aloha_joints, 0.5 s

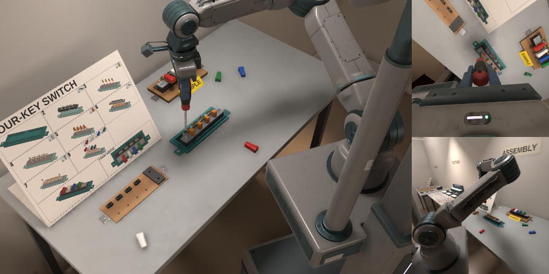R joints -1 60 94 98 -60 90 -165, 357 395 227, 0 0 -100, 100 -8 0, 31. Torso joints 493. Base. Camera -538 646 1076, 63 -22 -75, -33 -95 1
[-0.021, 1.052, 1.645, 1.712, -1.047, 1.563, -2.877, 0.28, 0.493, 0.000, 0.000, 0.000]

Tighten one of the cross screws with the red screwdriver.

[-0.021, 1.068, 1.638, 1.726, -1.062, 1.554, -2.918, 0.20, 0.493, 0.000, 0.000, 0.000]
